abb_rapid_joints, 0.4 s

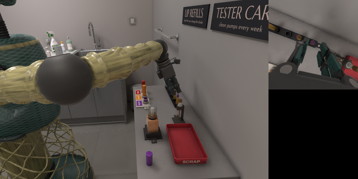R joints 104 24 80 93 -97 -73 -122, 854 41 106, 38 7 -92, 21 -98 1, 36. Torso joints 550. Camera 734 -711 473, -11 89 -44, 99 9 -5
MoveAbsJ [103.8,24.2,80.4,92.6,-96.9,-73.5,-121.8], vmax, fine, tool0;
g_MoveTo 35.9;
Set_torso [550.0];

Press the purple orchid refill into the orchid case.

MoveAbsJ [101.6,23.1,79.4,90.4,-98.5,-71.6,-122.3], vmax, fine, tool0;
Set_torso [548.7];
